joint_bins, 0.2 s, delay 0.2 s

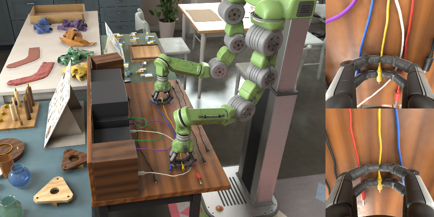R joints 2 -14 31 89 130 134 127, 426 -212 -2, 0 0 -100, 100 2 0, 0, tips 19 -7 130, 18 6 131, -18 10 129, -18 -11 129. L joints 20 -8 28 85 131 133 110, 434 323 -3, 0 0 -100, -100 3 0, 0, tips 18 8 130, 18 -5 130, -18 -11 129, -18 10 129. Torso joints 722. Base. Camera 735 1472 1022, -15 -84 -53, -98 18 1

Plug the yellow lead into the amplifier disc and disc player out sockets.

128 128 128 128 128 128 128 0 128 128 128 128 128 128 128 128 128 128 128 128 128 128 128 128 128 128 128 0 128 128 128 128 128 128 128 128 128 128 128 128 128 128 128 128
